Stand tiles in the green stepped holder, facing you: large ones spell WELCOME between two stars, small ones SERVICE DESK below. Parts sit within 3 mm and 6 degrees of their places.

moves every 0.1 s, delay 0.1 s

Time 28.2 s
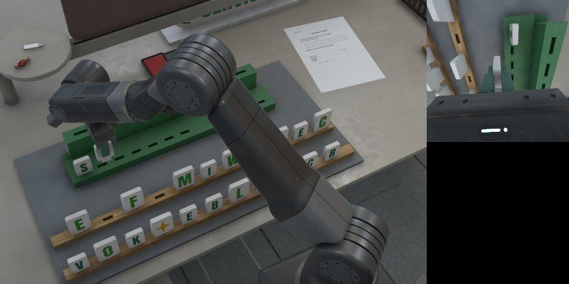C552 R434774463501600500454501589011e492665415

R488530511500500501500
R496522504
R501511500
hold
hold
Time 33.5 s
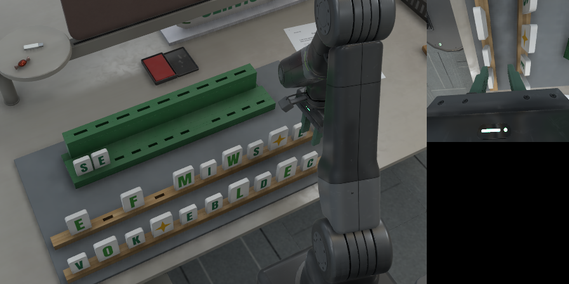C552 R567777474499600499454500589036e559640427

R527507502
R513504501
R504501500
hold
hold
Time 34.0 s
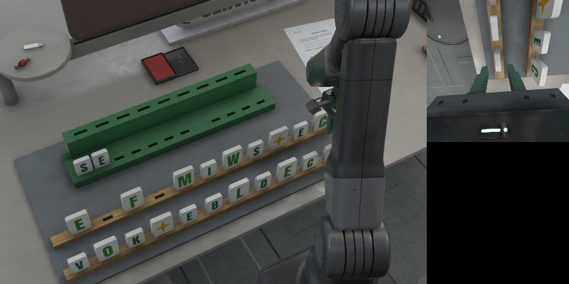C552 R577779474500600500454500589036e562641429

hold
hold
R499500499
R498500499
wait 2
R500502499
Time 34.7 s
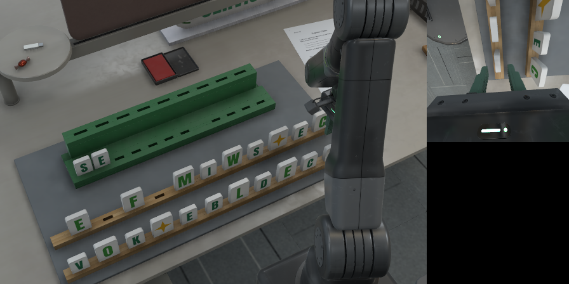C552 R577780474500600500454500589036e562642429

R500516499
R500531499
R500533499
R500525499
R500513499
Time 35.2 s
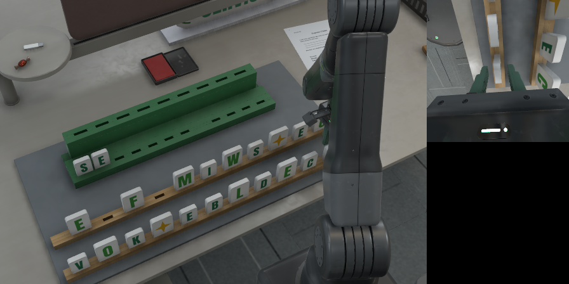C552 R577792474500600499454501589036e562649440

hold
hold
hold
R499499499501500500464
hold
hold
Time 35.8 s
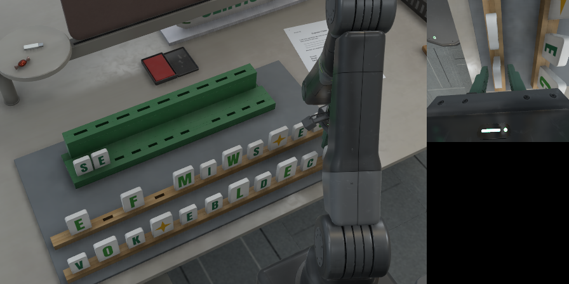C552 R577793474500600500454500589036e562649441

hold
hold
hold
hold
hold
hold
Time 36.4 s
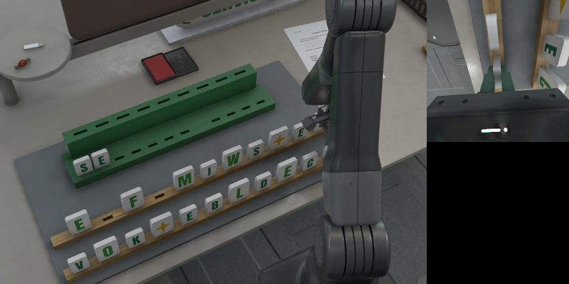C552 R577793474500600500454500589011e562649441

hold
R500492499
R500478499
R496464499
R488454499
R477455499
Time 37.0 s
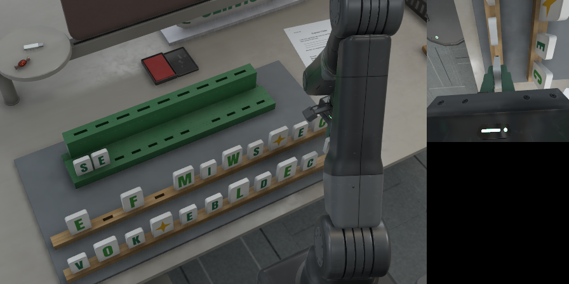C552 R574780474500600501454500589011e561641429

R465462498
R455472498
R450479498
R447486498
R446490498
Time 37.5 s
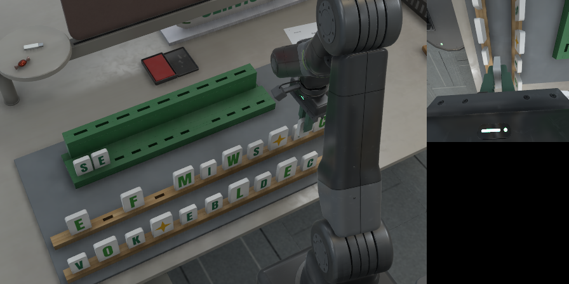C552 R551766474501600500454500589011e552635415

R446494499
R446496499
R445498499
R445500498
R446501498
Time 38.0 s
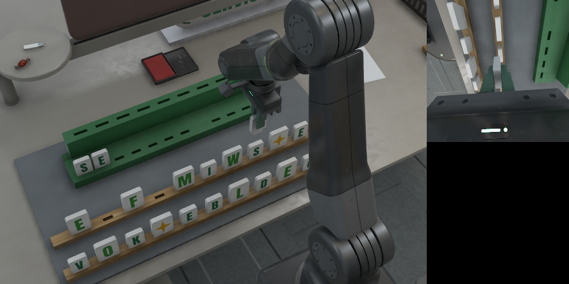C552 R522764473501600500454500589011e540637413

R446502498
R446503498
R446503499
R446504499
R446504498500500501500
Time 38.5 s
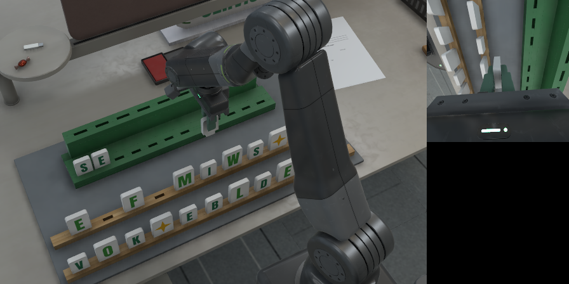C552 R493765473501600500454500589011e526642415

R447505498
R447506498
R447507498
R447508498
R448510498
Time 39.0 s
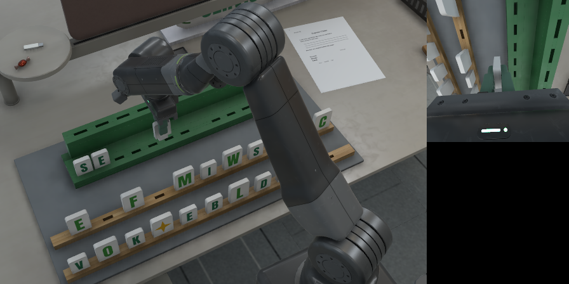C552 R464769473500600500454500589011e510652417

R449513498
R453519499
R459528499
R472531499
R487526499
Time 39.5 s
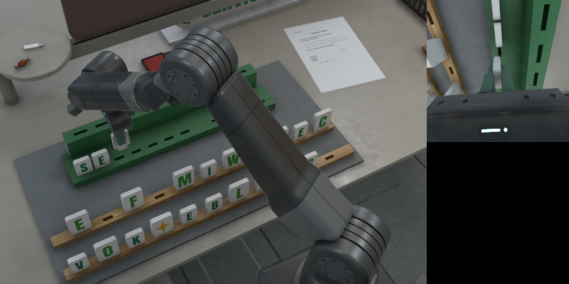C552 R440781472500600500454500589011e493667420

R499516500
R502506500
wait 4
R502499500
hold
R502499500
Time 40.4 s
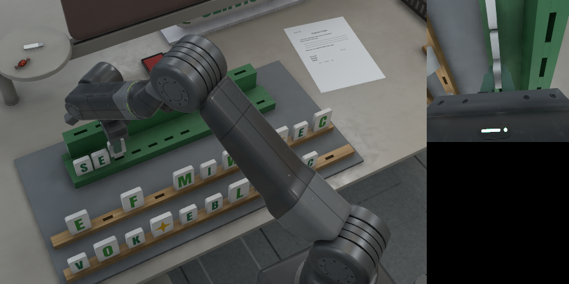C552 R440786472500600500454500589011e492669421

hold
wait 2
R501500499
R501502499
R501505499
R501505500
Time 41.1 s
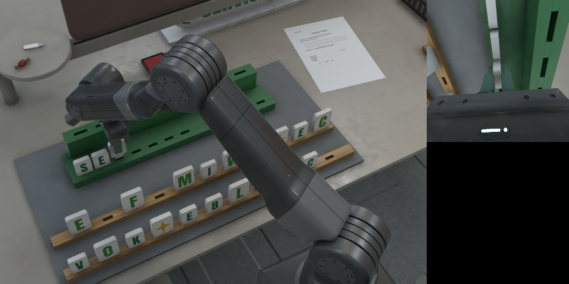C552 R440787472500600500454500589011e491670421

R501505500
R501504500
R501505499
R501505499
R501505500
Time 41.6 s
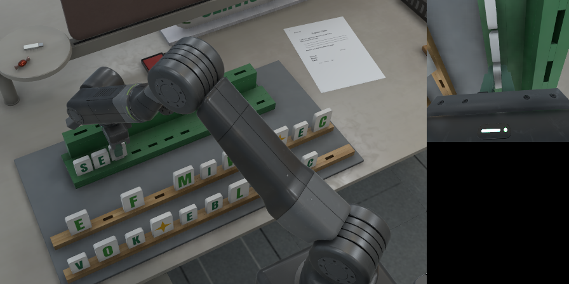C552 R440790472500600500454500589011e490671422

R501503500
hold
hold
R501500499500500500525
hold
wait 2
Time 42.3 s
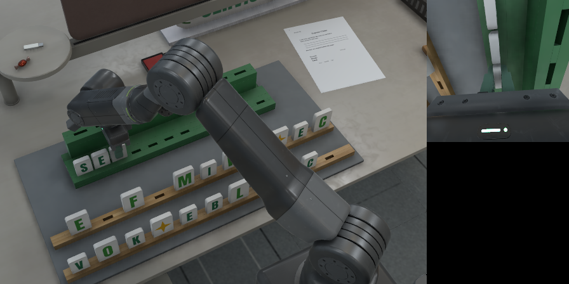C552 R440791472500600500454500589024e490672422

hold
hold
R501495500
R501483500
R501470497
R499462486
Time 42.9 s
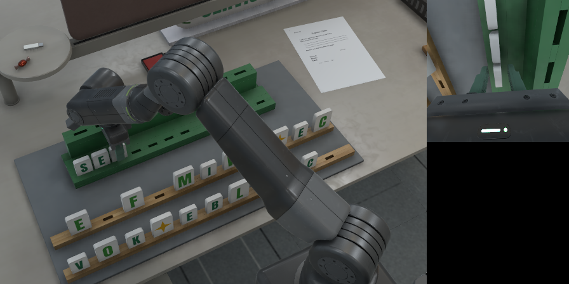C552 R440787472500600500454500589036e492669421

R496463473
R494473460
R493484453
R492492449
R492496449
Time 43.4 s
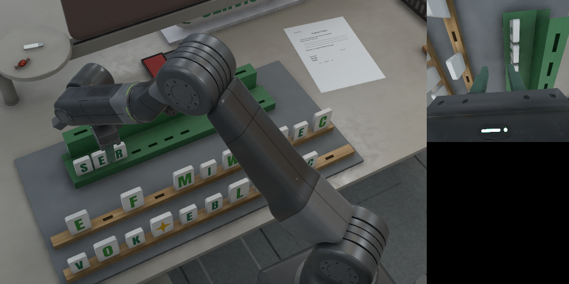C552 R437773454500600500454500589036e495658407

R492499448
R492500448
R492502448
R493503449
R493504449
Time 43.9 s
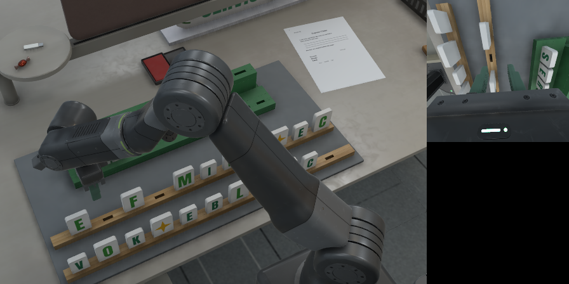C552 R432774426500600501454500589036e494655392

R492504449
R492506449
R492507452
R494509462
R497509475
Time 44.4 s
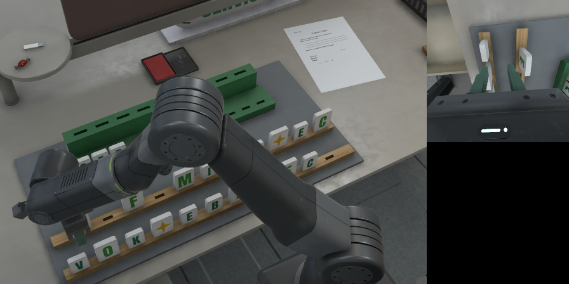C552 R427777400500600501454499589036e491656379

R500505488
hold
hold
hold
hold
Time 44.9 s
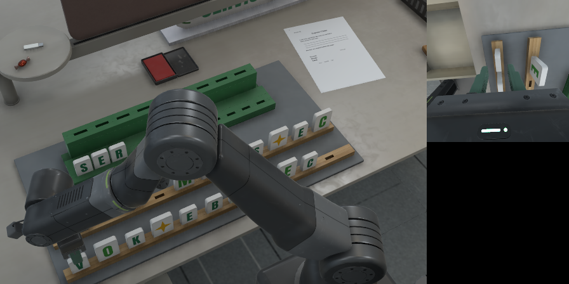C552 R426779396500600500454500589036e491656378

R500503500
R500517500
R500531500
R501533501
R501525501
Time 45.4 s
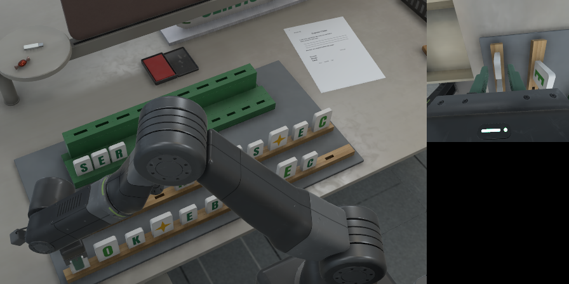C552 R426790396500600500454500589036e485662378

R501513500
R501503500500500501500
hold
hold
R501500499500500500464
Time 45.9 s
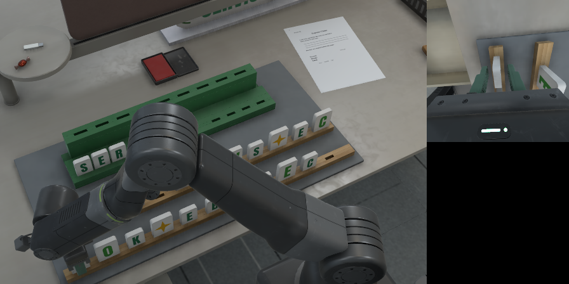C552 R426793396499600500454500589036e483664378

hold
R501499500
hold
hold
hold
R501497500
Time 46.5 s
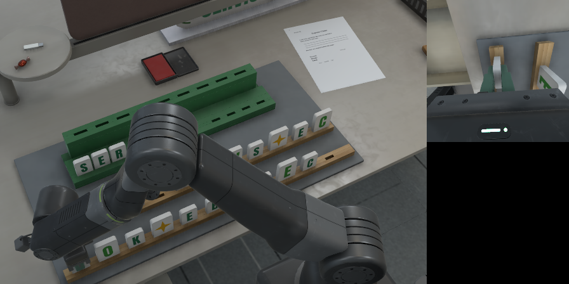C552 R426793396500600500454500589011e483664378

R501485500
R501470501
R503457505
R506452511
R510454522
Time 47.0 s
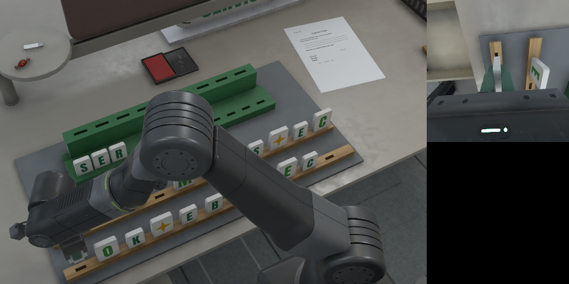C552 R427777398499600500454499589011e492655379

R514461532
R518470540
R520478544
R521484547
R521488548
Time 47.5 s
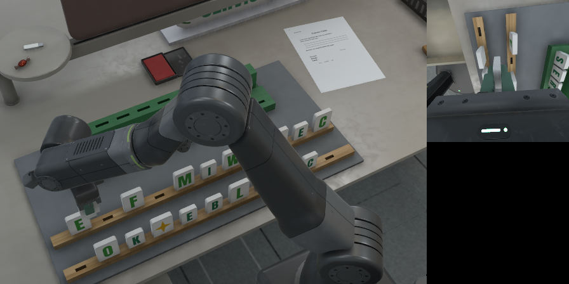C552 R436762419499600500454500589011e503647389

R522490549
R522491549
R521491549
R521491548
R521493549
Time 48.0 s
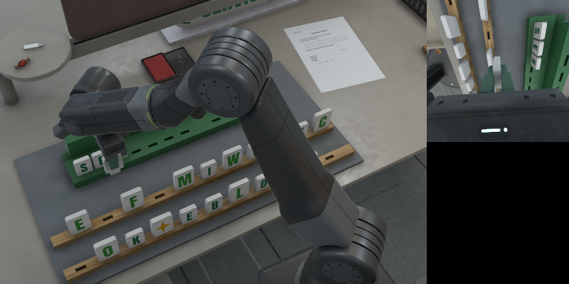C552 R447758445499600500454500589011e509646400

R520497549
R516507549
R511518546500500500500
R505530540
R499539533
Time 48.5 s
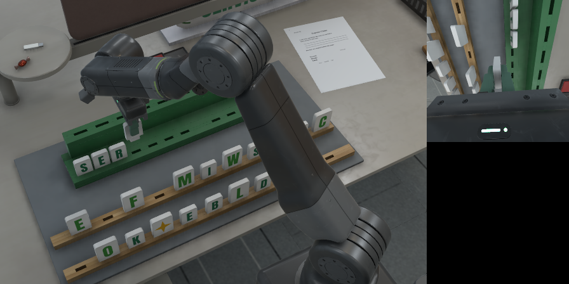C552 R454764470500600499454501589011e507653415

R493545524
R490546516
R494537508
R499524502
R501510499
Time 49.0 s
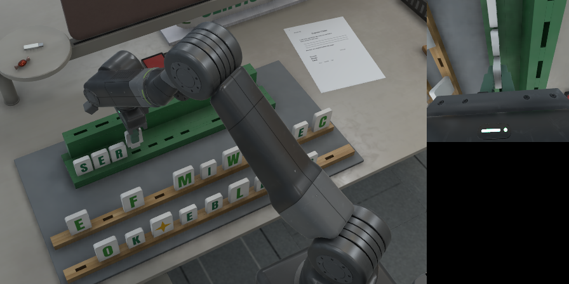C552 R451785478500600500454500589011e497666425

R501503499
hold
hold
hold
R501501499
R501503500
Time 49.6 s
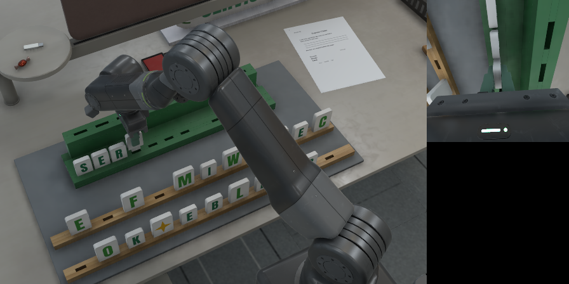C552 R451786478499600500454500589011e497667425

R501504500
R502504500
R502504499
R501505499
R501505500
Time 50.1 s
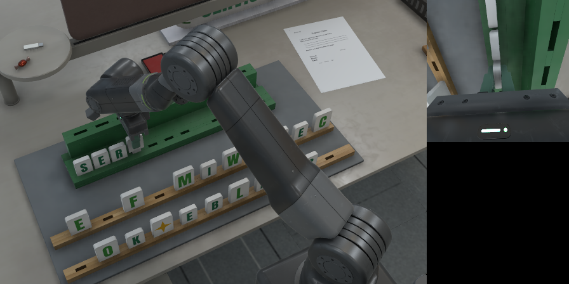C552 R451789478500600500454500589011e496668426

R501505500
R501505500
R501504499
hold
hold
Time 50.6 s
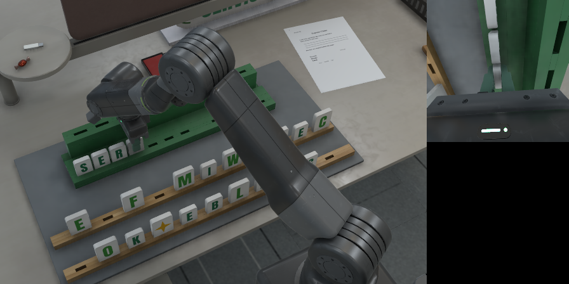C552 R451791478500600500454500589011e495669426

R501499500500500500525
hold
hold
hold
hold
hold
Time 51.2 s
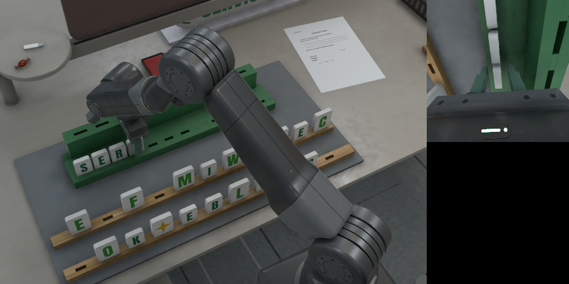C552 R451791478500600500454500589036e495670426

R501496499
R501483499
R504470499
R513465496
R525468491
R535477487
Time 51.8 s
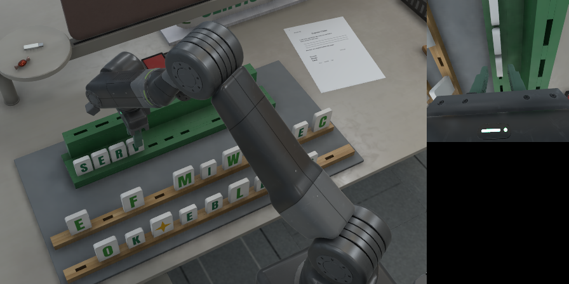C552 R454780477500600500454500589036e502660422

R541486485
R544494484
R545498483
R545500483
R545501483
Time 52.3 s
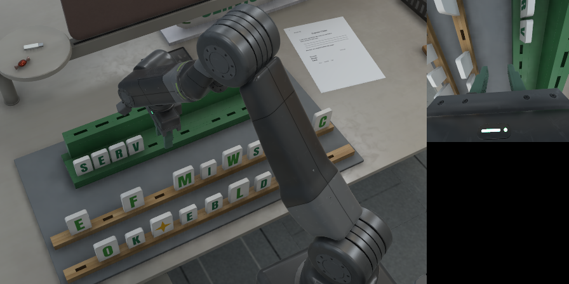C552 R476775468499600500454500589036e515648416

R545504484
R543506485
R534509488
R523509491
R511506495
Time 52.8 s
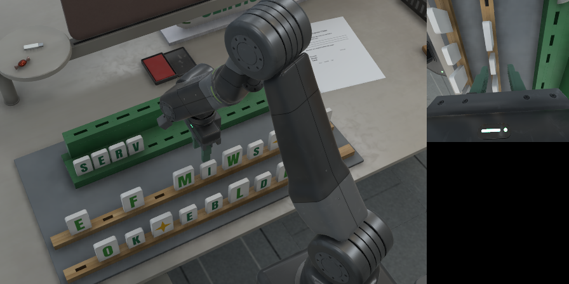C552 R496778461499600500454500589036e523644415

hold
hold
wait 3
R500500499
hold
hold
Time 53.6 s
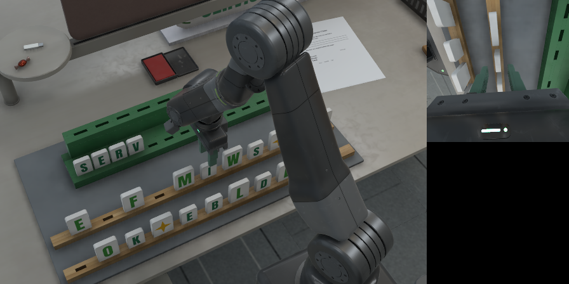C552 R498780460500600500454500589036e522644415

R501502500
R501517500
R501531499
R501533499
R501525500
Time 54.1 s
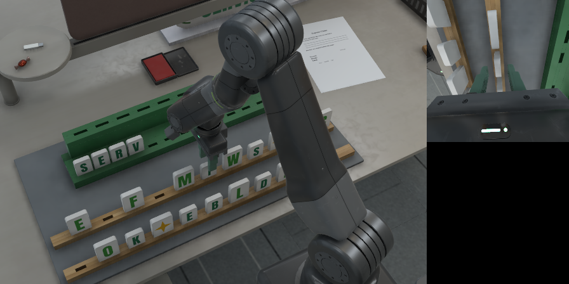C552 R498788460500600500454500589036e516649421

R501513500
hold
hold
hold
R500499499500500500464
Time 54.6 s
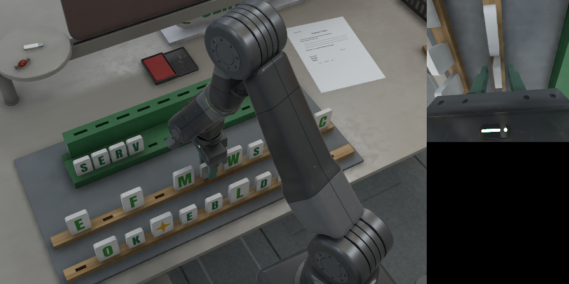C552 R498793460500600500454500589036e514652423

hold
hold
hold
hold
hold
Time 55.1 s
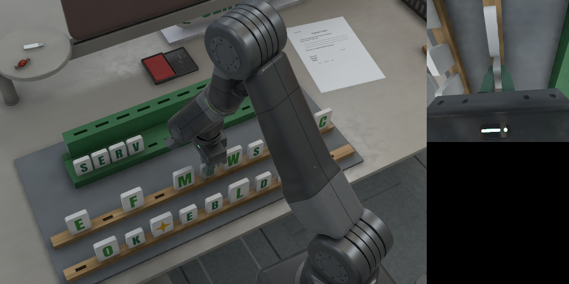C552 R498793460500600500454500589011e514652422

R501497500
R501485500
R498472501
R484468510
R468473520
